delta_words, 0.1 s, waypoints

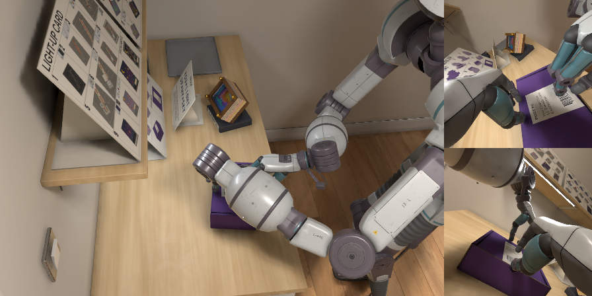R 113 1160 993, -57 82 1, -82 -57 3, 8, tips 21 37 154, 24 77 155, 9 54 92. L -17 1167 1003, 0 100 -1, 14 -1 -99, 26, tips 21 -35 153, 30 -81 155, 5 -81 155. Base. Camera 2063, 1 71 71, 100 -1 0

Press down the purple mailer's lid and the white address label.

R left 7 down 2 away 1 tipaway 0 close 8t502505499i500499500m500500500 L down 9 tipnear 1 open 5t500500500i501493501m500499500 B500500500
